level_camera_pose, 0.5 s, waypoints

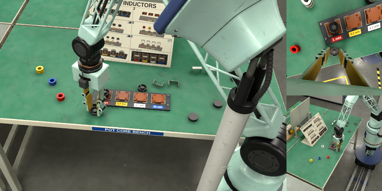R -159 1034 892, 0 100 0, 88 0 -48, 41. Base. Camera 1065, 3 73 68, 100 -5 0
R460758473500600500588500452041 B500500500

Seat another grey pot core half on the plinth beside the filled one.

R461754473500600500588500452027
